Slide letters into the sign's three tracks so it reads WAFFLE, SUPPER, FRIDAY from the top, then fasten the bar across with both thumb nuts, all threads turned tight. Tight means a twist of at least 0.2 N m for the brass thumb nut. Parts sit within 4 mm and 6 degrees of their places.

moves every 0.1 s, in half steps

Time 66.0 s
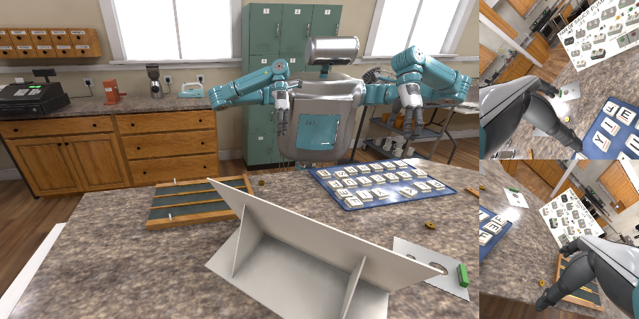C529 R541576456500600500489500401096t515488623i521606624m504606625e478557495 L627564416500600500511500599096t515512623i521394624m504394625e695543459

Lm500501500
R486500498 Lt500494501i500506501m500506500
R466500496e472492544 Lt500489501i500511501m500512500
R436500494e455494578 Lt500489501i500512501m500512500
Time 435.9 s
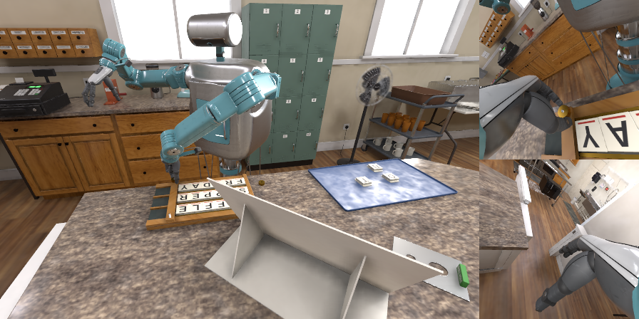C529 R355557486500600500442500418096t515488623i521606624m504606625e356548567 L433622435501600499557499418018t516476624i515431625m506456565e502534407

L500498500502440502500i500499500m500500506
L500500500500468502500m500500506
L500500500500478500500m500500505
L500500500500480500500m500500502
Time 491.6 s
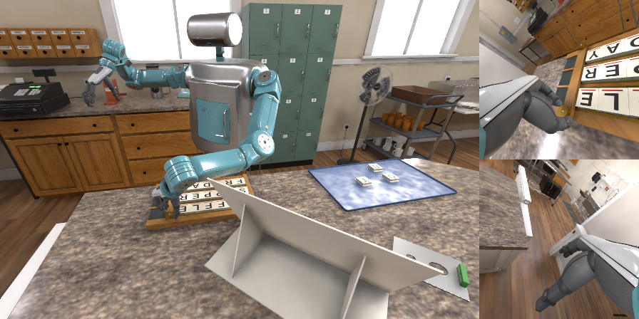C529 R355557486500600500442500418096t515488623i521606624m504606625e356548567 L442622383500600500584500446017t518476624i515432625m507457567e513579414

L500500498500490500500i500498500m500500506
L500500498500474500500t498501500m500500502
L500500500500444500500m499500502
L500500500500414500500m499500502
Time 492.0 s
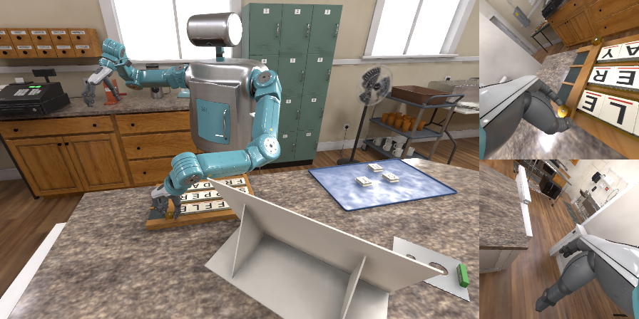C529 R355557486500600500442500418096t515488623i521606624m504606625e356548567 L442622383501600500596499474019t516477624i515430625m506457571e518583416

L502500500500400500500m500500502
L500500502500396502500m500500502
L498500502500394502500m500500502e514544537
L498500502500394500500
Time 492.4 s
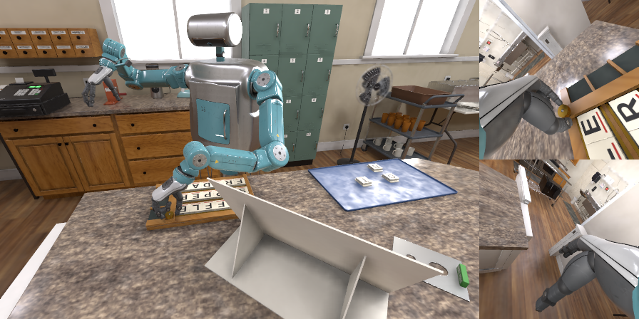C529 R355557486500600500442500418096t515488623i521606624m504606625e356548567 L443622383500600500592500539019t516477624i515429625m506457573e527592422

L498500500500394500500
L498500500500394500500
L500500500500394500500
L500500500500394500500
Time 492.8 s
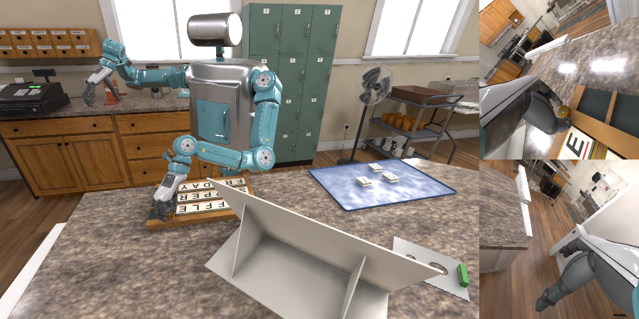C529 R355557486500600500442500418096t515488623i521606624m504606625e356548567 L443622383499600500528500596019t516477624i515429625m506457574e517598430

L500502500500394498500
L498502502501394496500
L498500502501394496500
L498498502500396498500i500501500
